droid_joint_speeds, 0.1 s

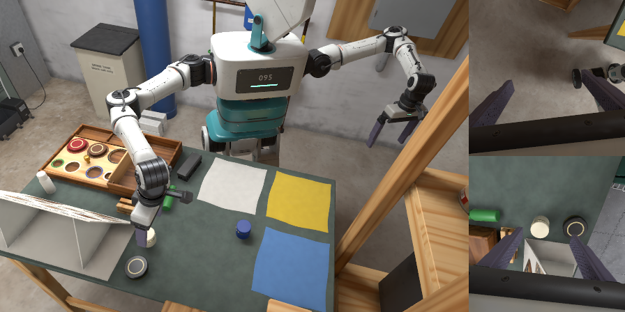R joints 97 49 -90 67 -95 103 -47, 534 -430 130, -8 -15 -98, 89 -45 -1, 90. L joints 12 106 -7 114 106 -89 21, 341 452 152, 0 0 -100, 0 -100 0, 128. Torso joints 344. Base. Camera 996 -343 898, -66 20 -73, 22 97 7

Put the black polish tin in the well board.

[-0.14, -0.41, -0.05, -0.99, -0.10, -0.24, -0.56, 0.30, 0.01, 0.00, -0.01, 0.00, 0.00, 0.00, 0.00, 0.00, 0.000, 0.000, 0.000, 0.00]
